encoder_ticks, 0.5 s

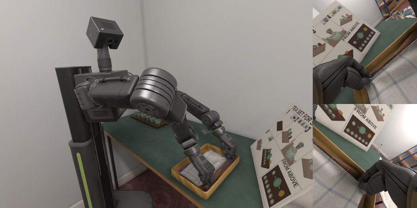R joints 102 38 -141 112 47 -70 138, 490 -258 35, 0 0 -100, 70 -71 0, 0, tips 14 32 103, 21 40 105, 4 37 102, -8 36 47, -18 35 43. L joints 76 -5 -106 43 85 -30 8, 632 -118 34, 4 -3 -100, -70 71 -5, 0, tips 12 -34 103, 21 -39 105, 5 -42 104, -9 -36 47, -18 -35 43. Torso joints 688. Base. Camera 356 -725 483, -8 96 -27, 100 6 -6
3209,2483,439,3326,2579,1255,3616,0,14,32,103,21,40,105,4,37,102,-8,36,47,-18,35,43,2913,1991,845,2532,3018,1705,2136,0,12,-34,103,21,-39,105,5,-42,104,-9,-36,47,-18,-35,43,688,0,0,2048

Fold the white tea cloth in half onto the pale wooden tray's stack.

3210,2484,438,3326,2579,1255,3616,20,12,24,104,20,57,106,5,55,106,-8,35,51,-17,33,47,2913,1991,846,2531,3019,1705,2133,19,13,-24,105,20,-55,105,6,-55,105,-9,-34,53,-17,-33,49,688,0,0,2048
